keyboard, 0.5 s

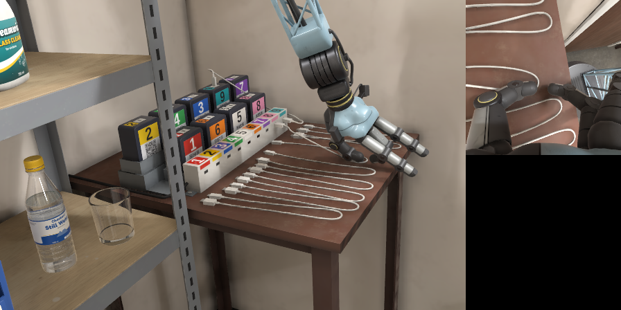R 277 473 1071, 39 89 21, 69 -13 -71, 18, tips 0 -23 160, 30 125 157, 0 18 160, -30 125 157. Base. Camera 484, -3 37 93, 100 9 0

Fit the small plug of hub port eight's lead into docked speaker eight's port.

> a2 r7 w2 thumb 0 1 -2 middle 0 3 0
